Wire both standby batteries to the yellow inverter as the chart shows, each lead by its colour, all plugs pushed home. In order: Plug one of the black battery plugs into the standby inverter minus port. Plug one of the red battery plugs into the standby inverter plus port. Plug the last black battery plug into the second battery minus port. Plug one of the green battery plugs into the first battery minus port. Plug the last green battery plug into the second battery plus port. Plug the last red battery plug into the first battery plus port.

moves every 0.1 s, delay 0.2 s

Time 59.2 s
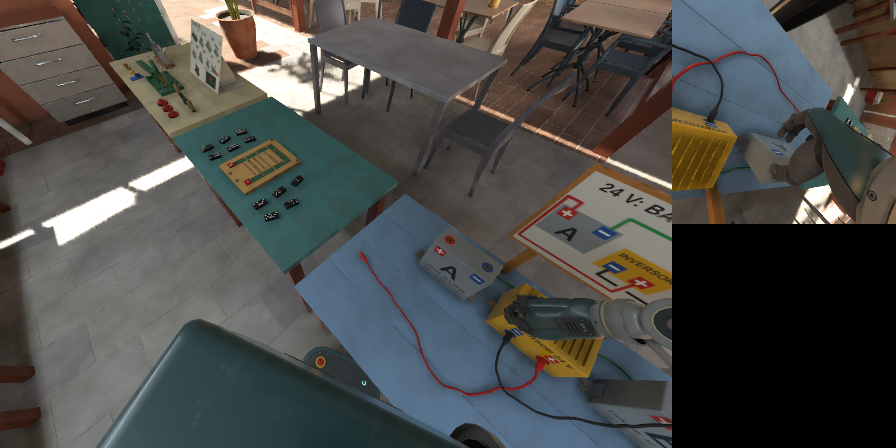C556 R607629282525577558415547474042t514518625i524576626m506575625r490541566l479539560e616550188 E522557

hold
hold
hold
R495489497500499500500
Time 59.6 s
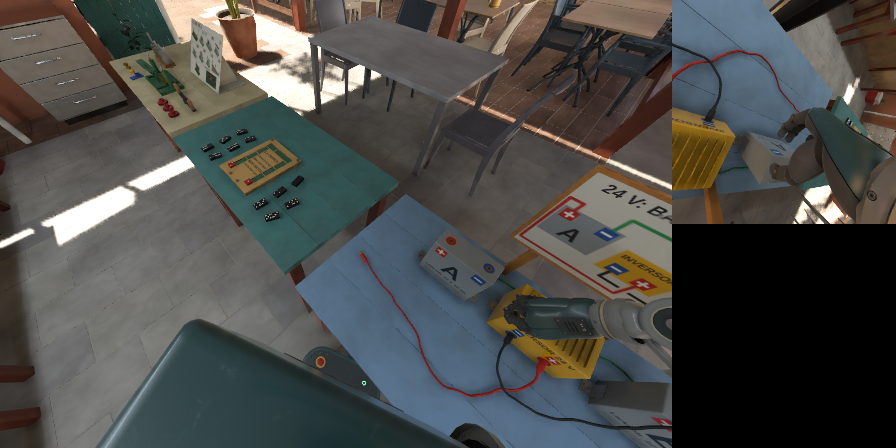C556 R607629282525577558415547474042t514518625i524576626m506575625r490541566l479539560e616550188 E522557

R492476498499496500500
R489464509498489500500
R487460522497482500500
R488466532496476499500
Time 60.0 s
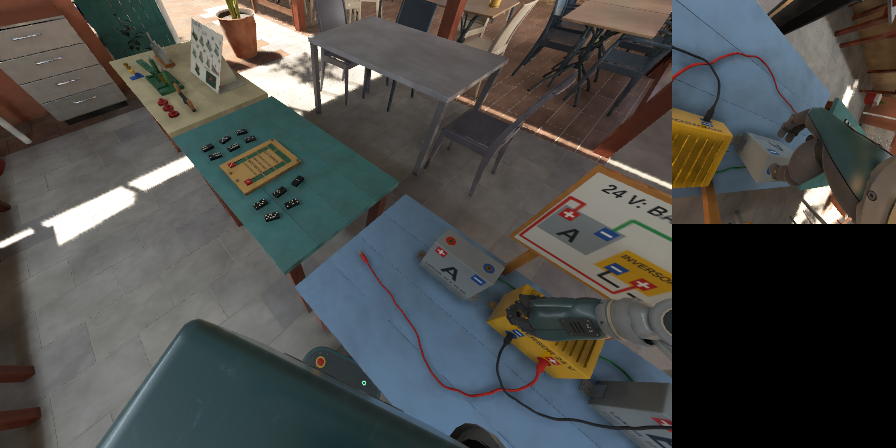C556 R606624281524578558416547472042t514518625i524576626m506575625r490541566l479539560e616549186 E522557

R491474535496473499500
R493481534496472499500
R493485531496473498500
R493488529496473497500
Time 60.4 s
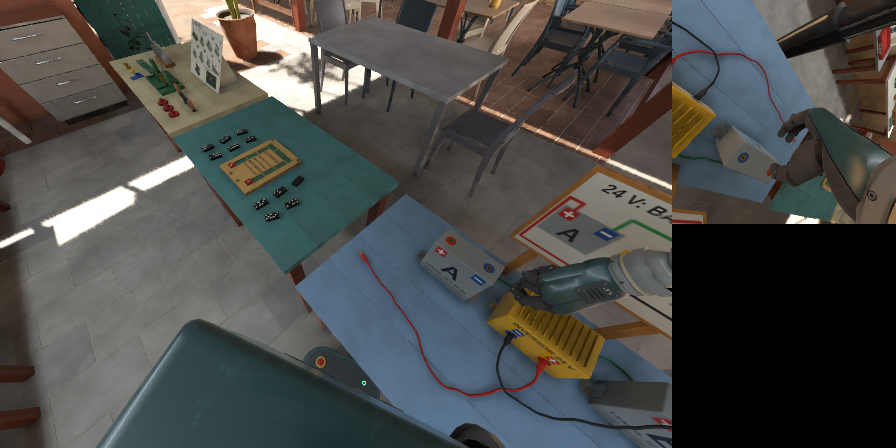C556 R601610293505580559430545445042t514518625i524576626m506575625r490541566l479539560e621555201 E522557

R495490528496472496500e501504550
R496493527497472496500
R496495527498473496500
R496497526498473496500
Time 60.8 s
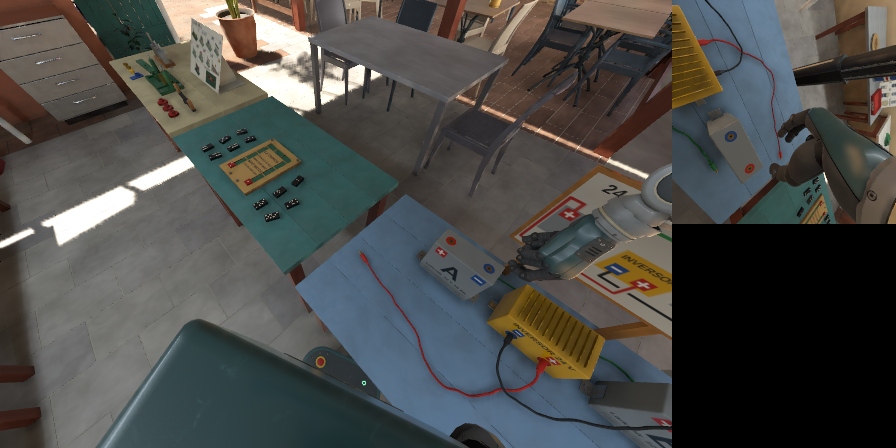C557 R598605305485584552460543419042t514518625i524576626m506575625r490541566l479539560e623559223 E522557

R496497526498473496500e492496541
R496498526498473495500e491487538
R496499525499472495500e490481536
R497500525500472495500e490479531
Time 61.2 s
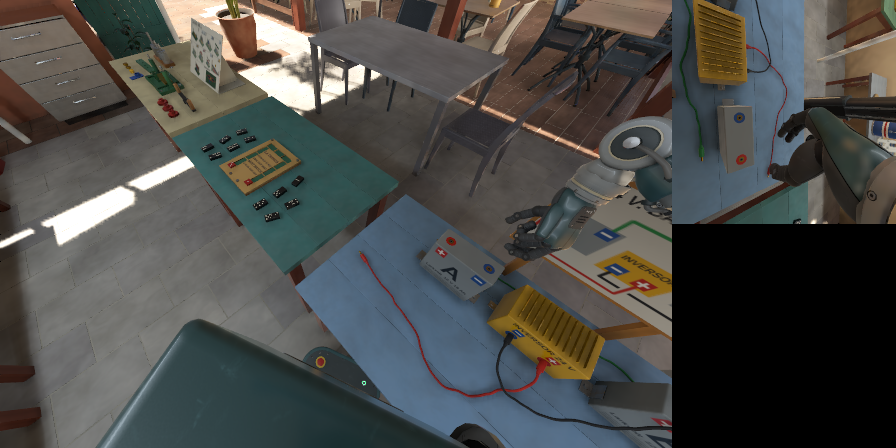C557 R596604316470587540498541409042t514518625i524576626m506575625r490541566l479539560e620559241 E522557

R497502524501473495500
R497503524501473495500
R497505523501472495500
R498506523502472495500
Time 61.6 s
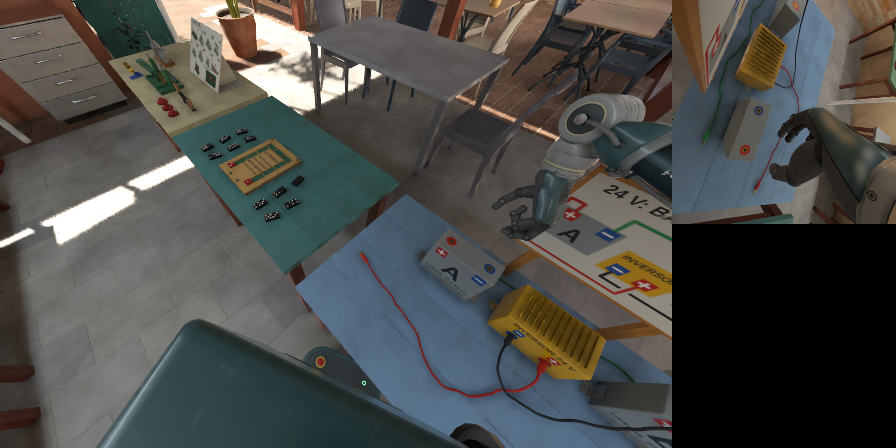C557 R596604326463589525537539416042t514518625i524576626m506575625r490541566l479539560e616551255 E522557

R498508522503472496500
R498510522503473496500
R499512521503473496500
R499514520504472497500
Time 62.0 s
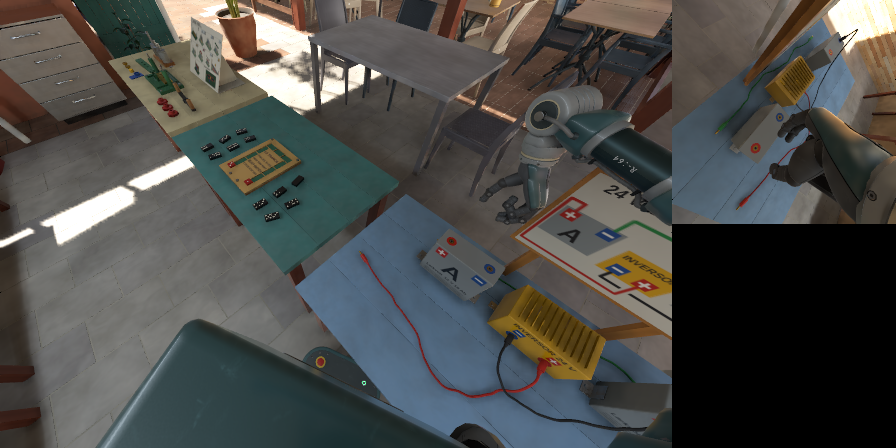C557 R595607336461591512570538439042t514518625i524576626m506575625r490541566l479539560e611551264 E522557

R499516519504472498500
R500518517504472498500
R500519516505472498500e497499505
R501521514505473498500e499502501
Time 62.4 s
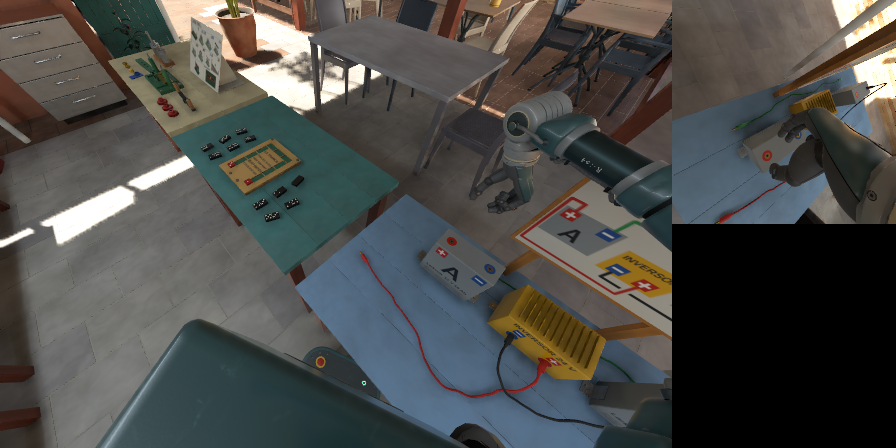C557 R595613344462593500590536474042t514518625i524576626m506575625r490541566l479539560e607552269 E522557

R502523513505473499500
R503527511505473500500
R504528509505472500500
R505532506505472501500
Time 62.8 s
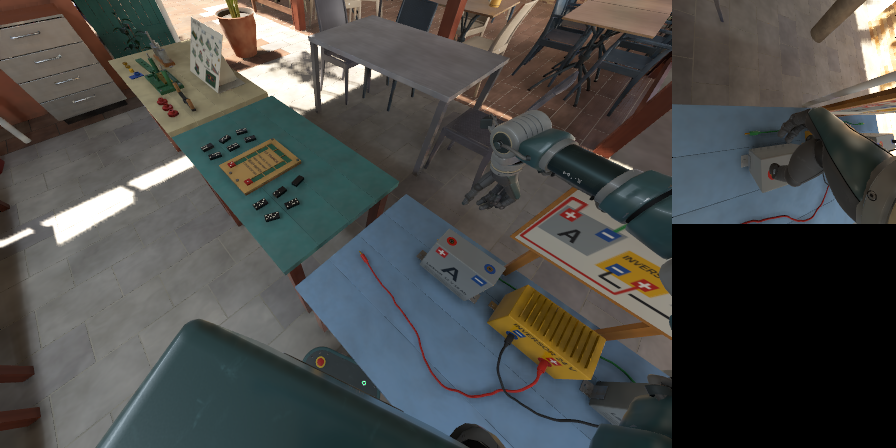C557 R596622351466594491593535515042t514518625i524576626m506575625r490541566l479539560e607554270 E522557

R506536505505473502500
R507541502504474502500
R507545500504475502500
R507544497503481502500
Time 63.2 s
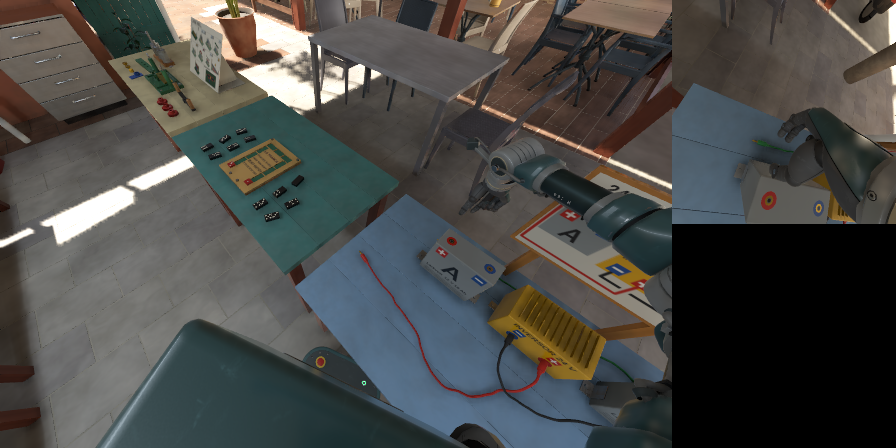C557 R599636354470594484578534552042t514518625i524576626m506575625r490541566l479539560e608561268 E522557

R507538495502488501500
R505527495501494501500
R502517496501498500500
R500508498
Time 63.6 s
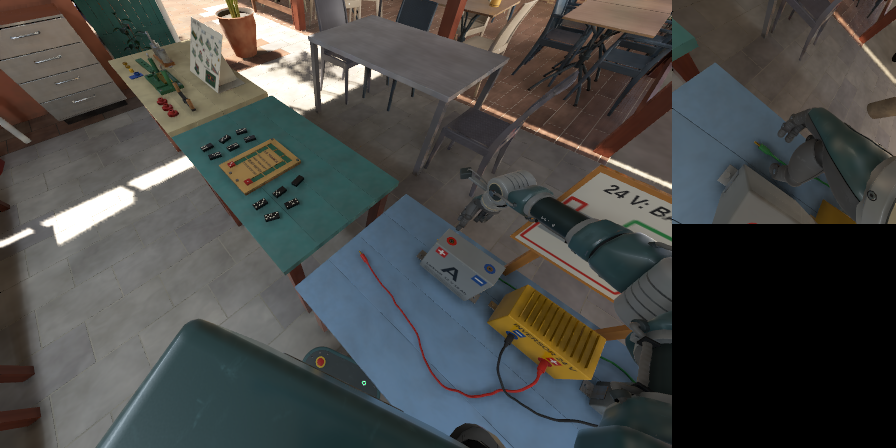C557 R603654353473594480559533574042t514518625i524576626m506575625r490541566l479539560e606570267 E522557

hold
hold
R499499499
hold
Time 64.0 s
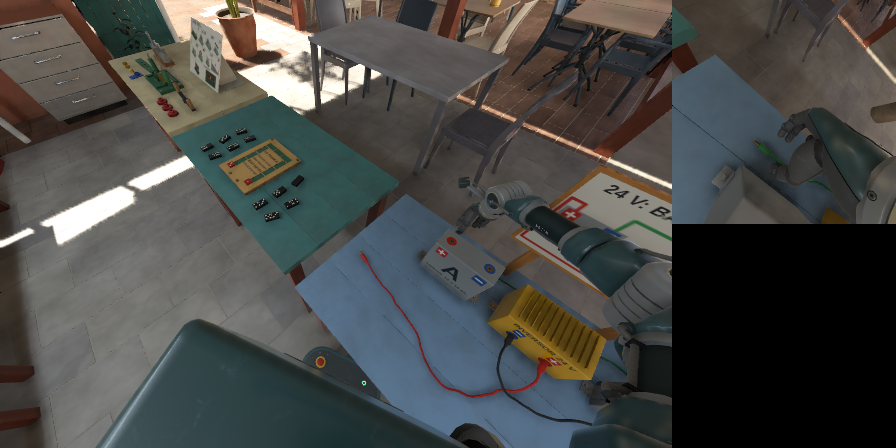C557 R604659353473594480558533575042t514518625i524576626m506575625r490541566l479539560e606573266 E522557

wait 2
R498510498499502501500
R497522498499505502500
R496530497498507502500
R497531497498507501500
R497526497499506501500
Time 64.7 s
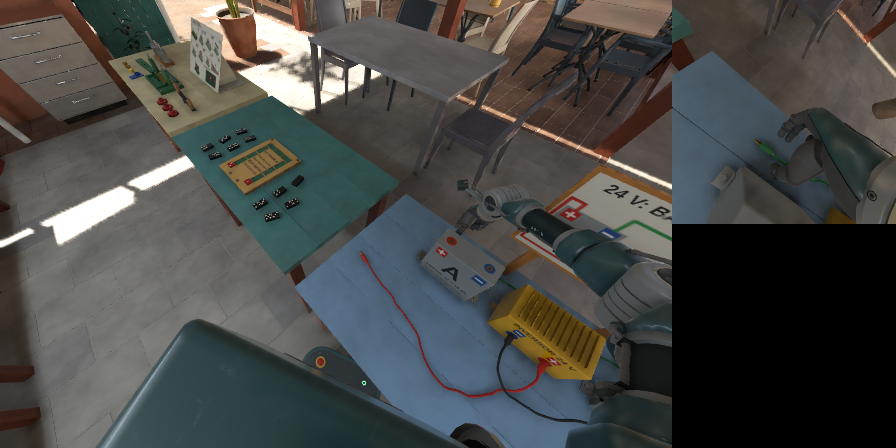C557 R604664352471593480560534573042t514518625i524576626m506575625r490541566l479539560e604576268 E522557

R497518498499505501500
R498508498
hold
hold
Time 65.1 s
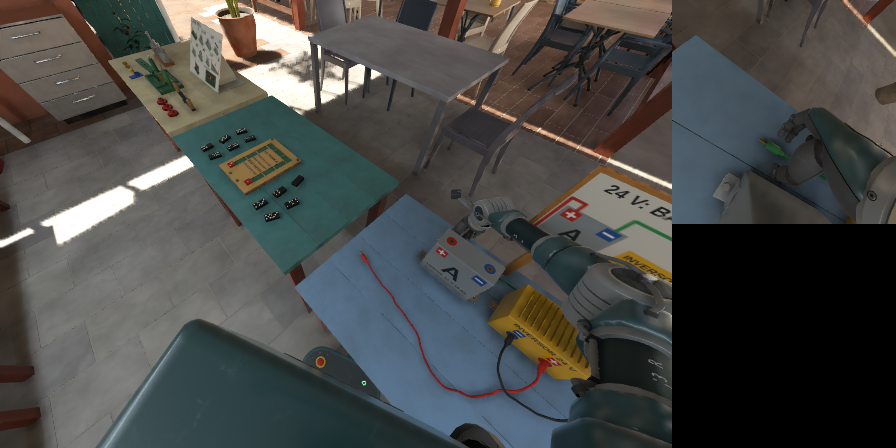C557 R603675352467592480565537566042t514518625i524576626m506575625r490541566l479539560e599582270 E522557

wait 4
R499499499
hold
hold
R499499499
hold
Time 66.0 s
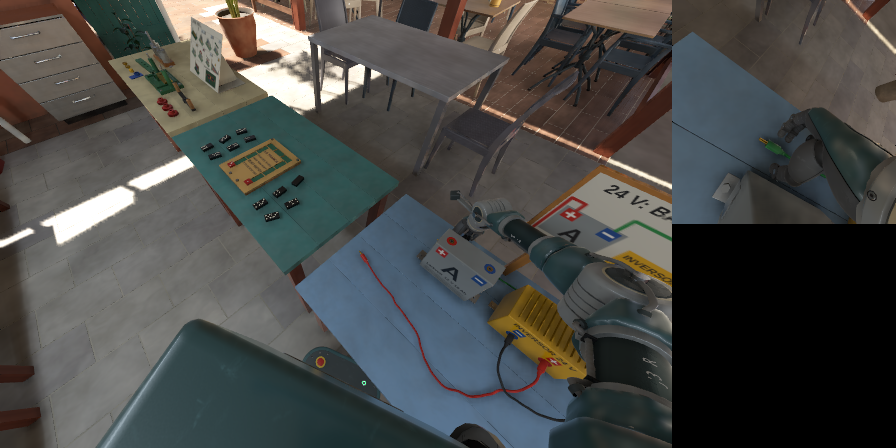C557 R603675351467592480565538566042t514518625i524576626m506575625r490541566l479539560e599582270 E522557

R499500499t501503500i499496500m500497500
R499503499t501506500i499494500m500495500
R498507500i500494500m500495500
R498510500t500505500i500494500m500495500
R498512500t500504500i500495500m500495500
R499512499501501499500t500504500m500495500
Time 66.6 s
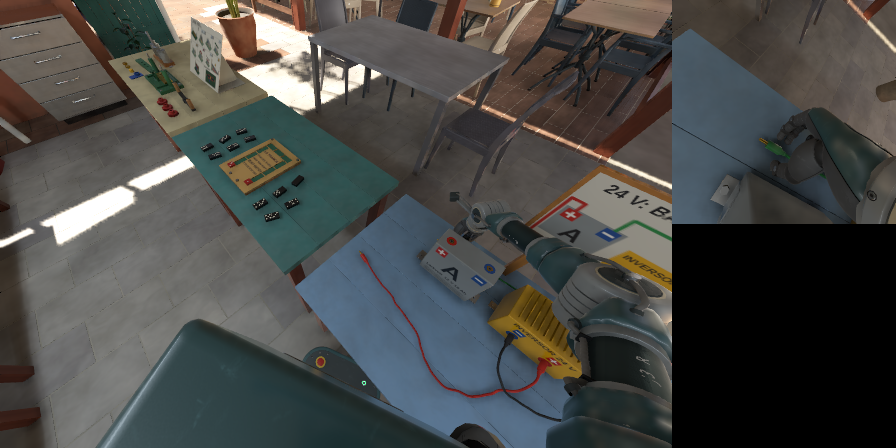C557 R603678352467592480566538565032t515523625i524570626m506571625r490541566l479539560e598584271 E522557

R499510499t500504499i500497499m500498499
R499506499t501512497i499494498m500495498r500500498l500500498
R498504499500500500500t500501500i501500500m500499500r500499500l500501500
Ri500502501m500500501l500500501
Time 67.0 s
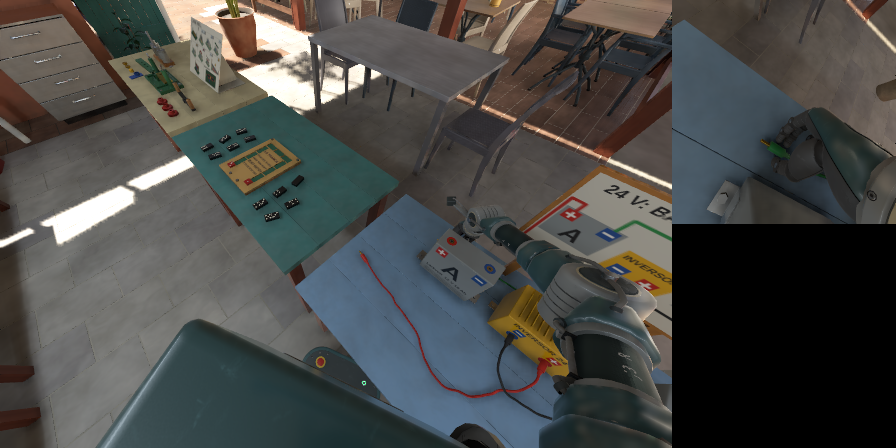C557 R603683352467593481566537565022t515528624i523565625m506566625r490541566l479539560e595587272 E522557

Rm500502501r500500501l500500501
Ri500501500
hold
Rt500503500i500496500m500497500
Rt500505500i500495500m500495500
Rt500505500i500495500
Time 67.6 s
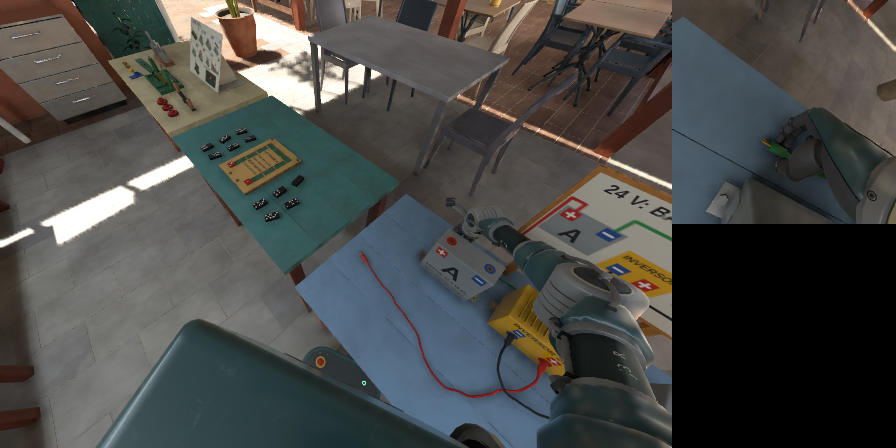C557 R603684352467592481566537565022t515528624i524565625m506565625r490540566l479539560e594588273 E522557

Rt500505500i500494500m500495500
Rt500504500i500495500m500495500
Rt500504500i500494500m500495500
Rt500501500i500499500m500499500
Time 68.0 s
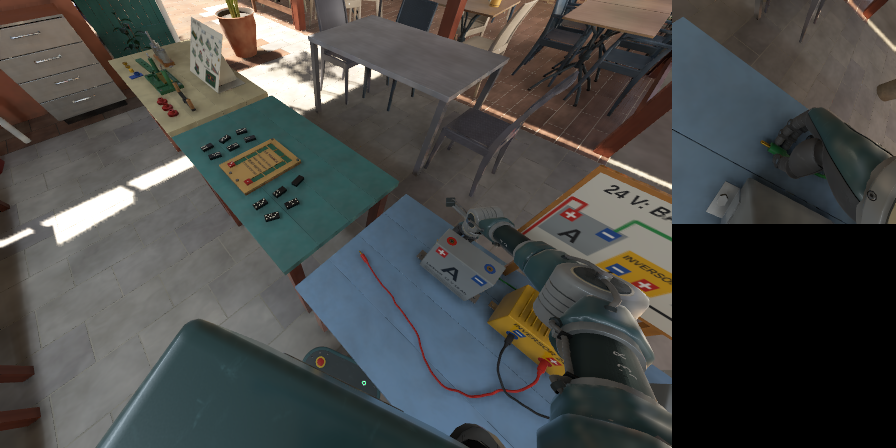C557 R603684352467592481566537565011t515533624i524560626m506560625r490540566l479539560e594588273 E522557

Rt500506498i499498499m500498499
Rt500509497i499497498m500498498r500500497l500500498
Rt500510497i499495498m500496498
Rt500508498r500500497l501500497
